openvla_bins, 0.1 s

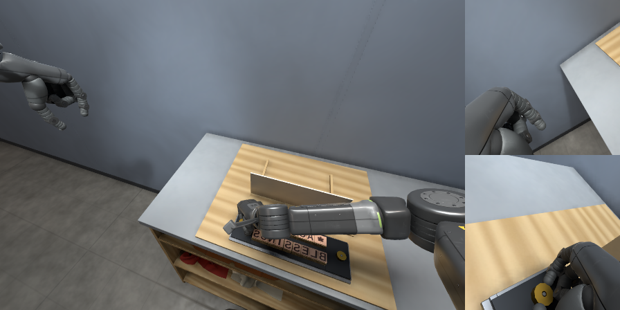R 36 234 638, -11 75 65, -26 -65 72, 11, tips 18 28 107, 18 66 108, 6 43 74, -10 40 66, -21 39 59. L -349 -82 410, 0 74 67, -29 65 -71, 25, tips 15 -19 124, 15 -75 126, 7 -43 74, -10 -40 66, -22 -40 59. Base. Head 7 42. Camera 1489, 0 -74 -67

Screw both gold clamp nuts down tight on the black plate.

128 128 128 128 128 128 0 129 134 126 129 123 124 128 128 126 128 128 127 129 128 127 128 128 128 128 128 128 67 128 128 128 128 128 128 128 128 128 128 128 128 128 128 128 128 128 128 128 128
